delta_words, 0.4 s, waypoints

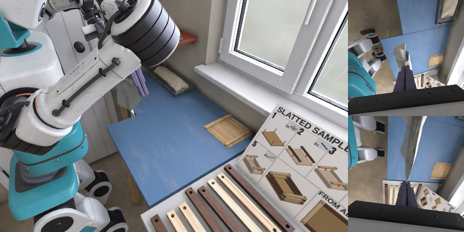R -106 356 562, 27 96 -12, 83 -17 54, 2. L -249 356 793, 35 91 -24, 83 -19 52, 3. Base. Camera 1452, 0 63 77, 100 1 0

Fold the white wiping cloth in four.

R right 0 tipaway 0 close 2 L left 3 away 6 tipaway 0 open 3 B500500500
